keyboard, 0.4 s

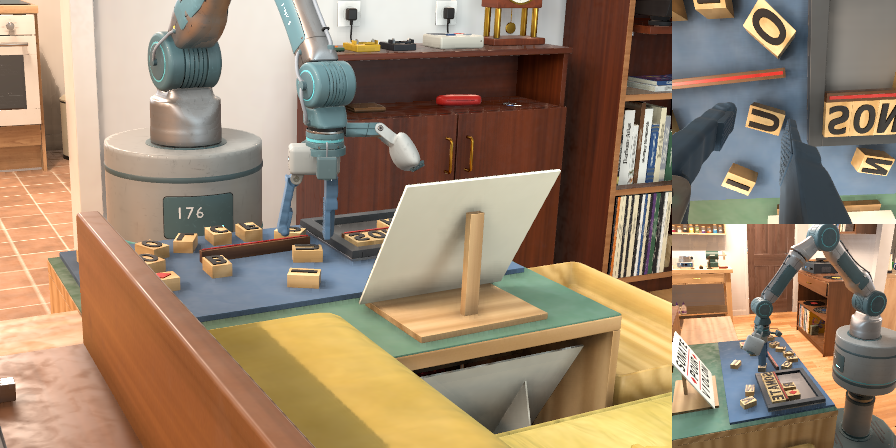R -12 455 1542, 0 100 0, 99 0 11, 58. Base. Camera 515, 1 28 96, 100 -2 0

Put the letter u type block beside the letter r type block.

> a1 f22
